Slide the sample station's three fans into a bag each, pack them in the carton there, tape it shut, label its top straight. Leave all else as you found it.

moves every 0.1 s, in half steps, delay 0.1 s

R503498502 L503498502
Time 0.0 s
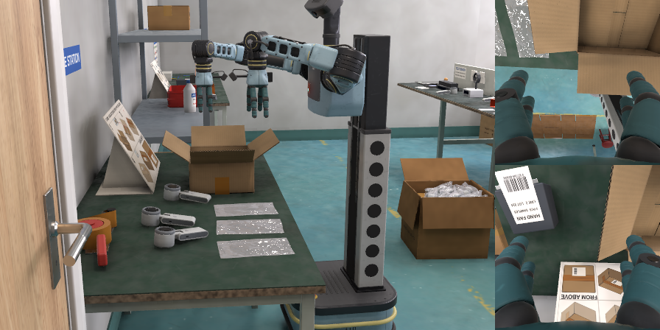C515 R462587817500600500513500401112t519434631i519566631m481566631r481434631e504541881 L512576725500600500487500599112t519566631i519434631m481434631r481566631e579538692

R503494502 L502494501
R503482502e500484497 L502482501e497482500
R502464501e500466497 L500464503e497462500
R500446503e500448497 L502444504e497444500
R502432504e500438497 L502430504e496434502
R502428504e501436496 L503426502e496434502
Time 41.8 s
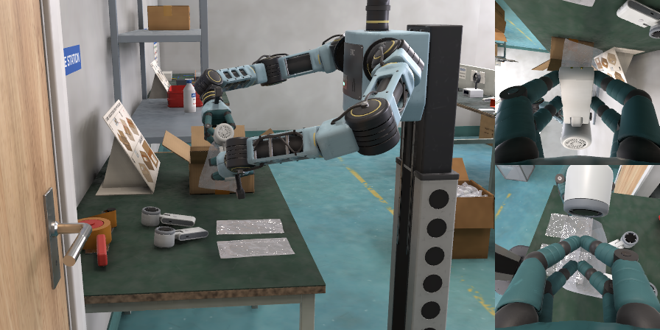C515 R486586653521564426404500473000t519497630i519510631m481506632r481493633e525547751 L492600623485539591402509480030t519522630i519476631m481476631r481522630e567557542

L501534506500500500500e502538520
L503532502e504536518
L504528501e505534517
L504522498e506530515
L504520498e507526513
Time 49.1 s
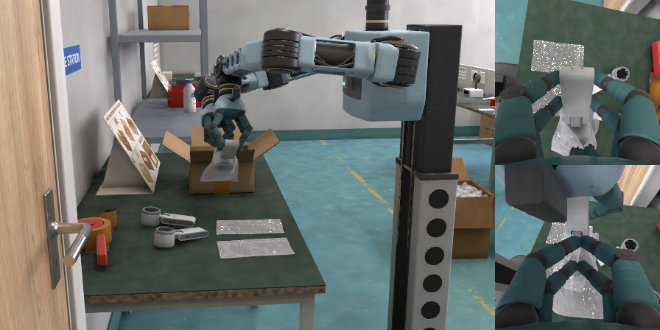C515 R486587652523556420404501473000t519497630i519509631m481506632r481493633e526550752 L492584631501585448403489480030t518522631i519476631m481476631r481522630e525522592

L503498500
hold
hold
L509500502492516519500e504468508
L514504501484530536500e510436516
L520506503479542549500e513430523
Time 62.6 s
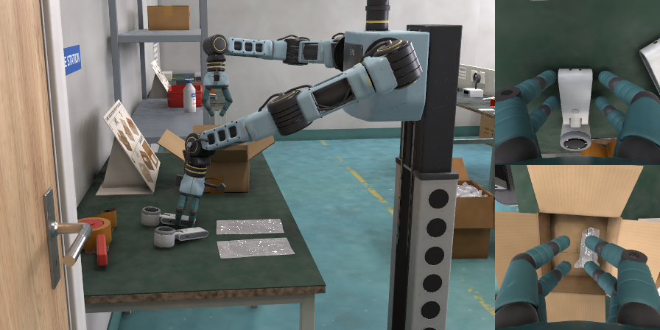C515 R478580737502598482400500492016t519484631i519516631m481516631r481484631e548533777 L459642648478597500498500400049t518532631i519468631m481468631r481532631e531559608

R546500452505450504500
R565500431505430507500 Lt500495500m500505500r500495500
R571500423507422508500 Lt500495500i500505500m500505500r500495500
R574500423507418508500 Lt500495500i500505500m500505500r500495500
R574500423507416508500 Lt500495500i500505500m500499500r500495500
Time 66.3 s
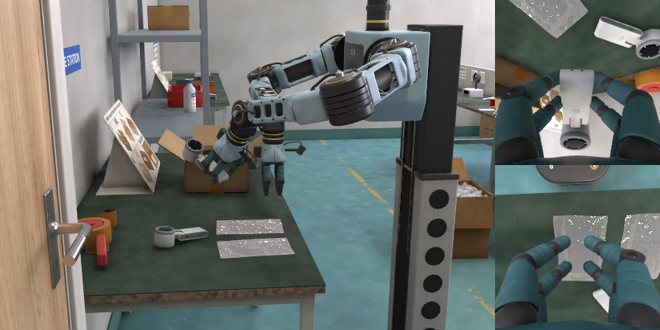C515 R521624646499600501506501400015t519484631i519515631m481515631r481485631e519557720 L485600626462576553429512431031t518522630i519476631m481475631r481522631e559541541

L544452461522548527500
L544452461522548527500
L544452461523548529500
L541452461523548529500
L531462471518538522500
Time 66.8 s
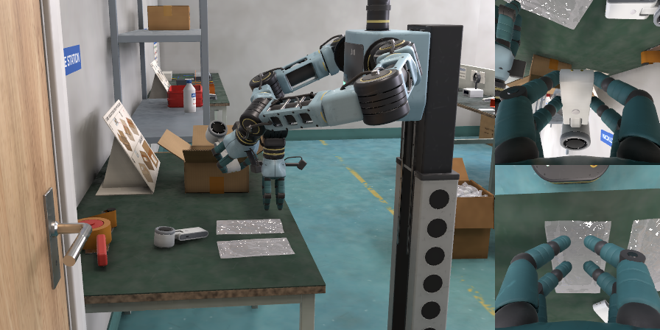C515 R521630646498600500506500400015t519484631i519515631m481515631r481485631e520558720 L495590617472559575408505462031t518522630i519476631m481475631r481522631e573540535

R502500501 L521474483
hold
hold
hold
hold
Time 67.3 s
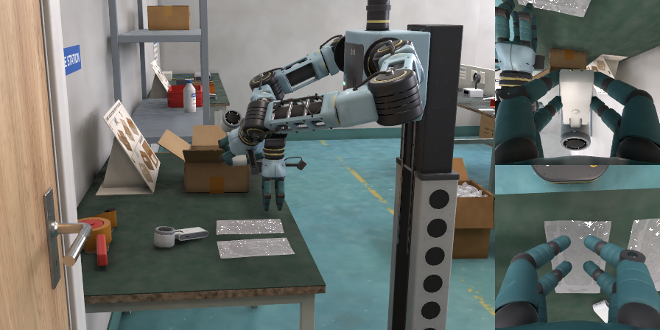C515 R521630646498600500506500400015t519484631i519515631m481515631r481485631e520558720 L497587615477554581404501472031t518522630i519476631m481475631r481522631e575540534

L502498501
L502498501502500501500
R500500503
R501500506
hold
hold
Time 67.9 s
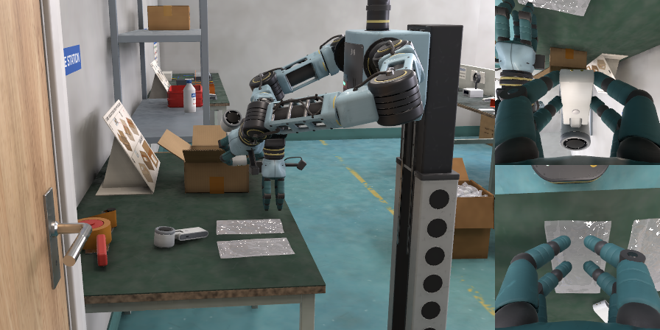C515 R521630646498600500506500400015t519484631i519515631m481515631r481485631e520558721 L497587615476553581404501472031t518522630i519476631m481475631r481522631e576540534

hold
hold
R504522501
R507546501500502500500
R508560499
R507558501e510520487
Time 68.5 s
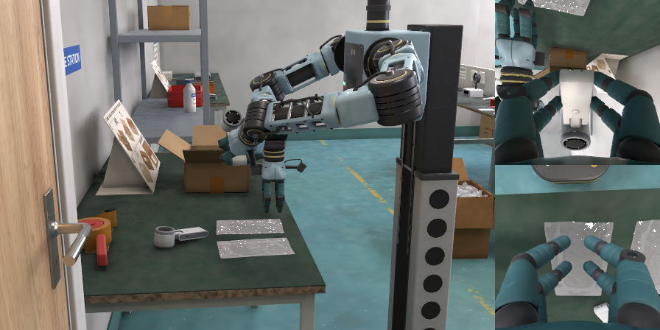C515 R521634646499600500505500400015t519484631i519515631m481515631r481485631e521561720 L497587615476553581404501472031t518522630i519476631m481475631r481522631e576540534

R504548501
R503534502
R502520501 Lt501471487i500546471m500547470
hold
hold
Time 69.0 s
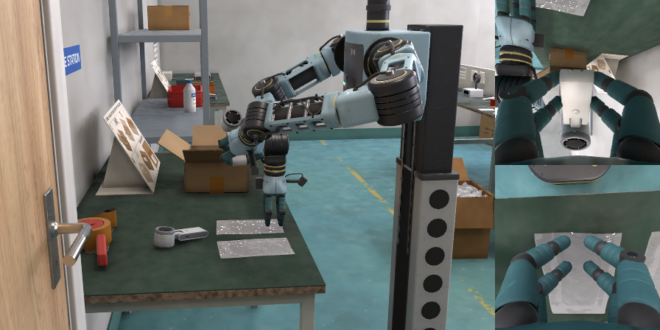C515 R522642646499600500505501400015t519484631i519515631m481515631r481485631e522563718 L497587615476553581404501472031t519522630i519476631m481475631r481522631e576540534

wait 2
R502500504
R502504504
R503506502
R502508501
R502508501
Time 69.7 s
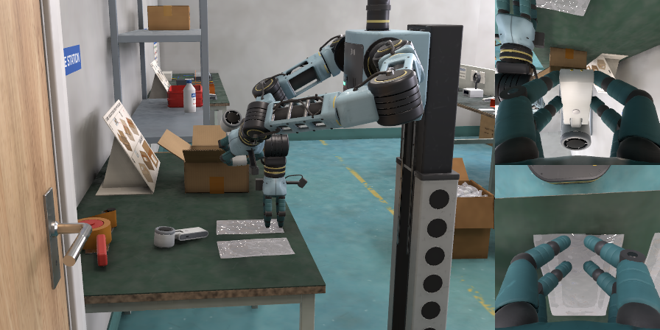C515 R522643646498600500505500400014t519484631i519515631m481515631r481485631e522563718 L497587615476553581404501472031t519522630i519476631m481475631r481522631e576540534

hold
hold
hold
Rt500504500i500496500m500495500r500504500
hold
Rt500504500r500505500
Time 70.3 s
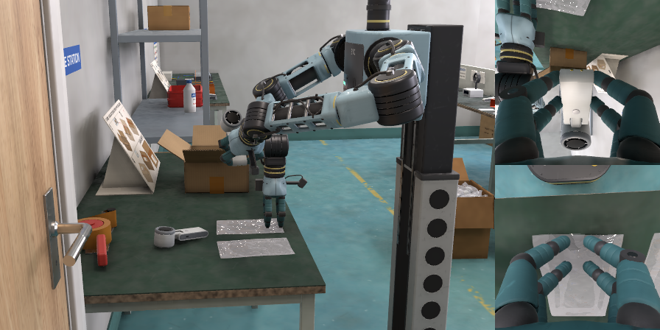C515 R522643646499600500505500400010t519486631i519513631m481512631r481487631e523563718 L497587615476553581404501472031t519522630i519476631m481475631r481522631e576540534

R500506503t500504500i500496500m500495500r500505500
Rm500495500r500505500
Rt500504500i500497500r500505500
Rt500504500i500497500m500495500r500505500
Rt500504501i500497501m500495500r500505500
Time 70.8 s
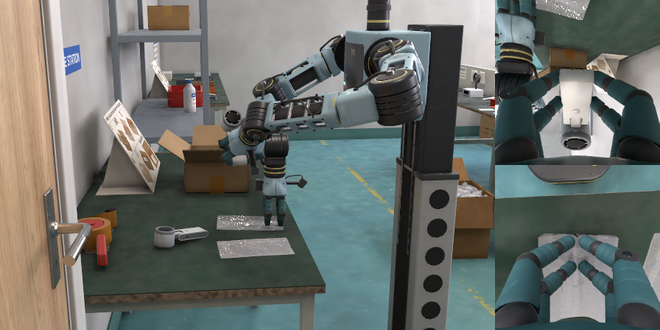C515 R522643646498600500505500400002t519491631i519509630m481508631r481491631e523563718 L497587615476553581404501472031t519522630i519476631m481475631r481522631e576540534

R502506504t500504501i500496501m500499500r500501500
R502506504t500505500i500495500r500500499
Rt500502499i500498499m500497499r500503499
Rt500513493i500480490m500479490r500521490
R500506503t500524485i500465475m500464475r500536476
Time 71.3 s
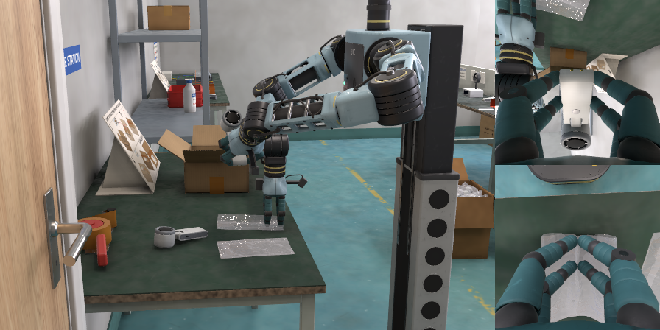C515 R522643646499600500505500400000t519493632i519508632m481507632r481492631e522563718 L497587615476553581404501472031t519522630i519476631m481475631r481522631e576540534

Rt500532477i500456461m500456460r500544461
Ri500457462 Lt499472488i501546470
hold
R502506501
hold
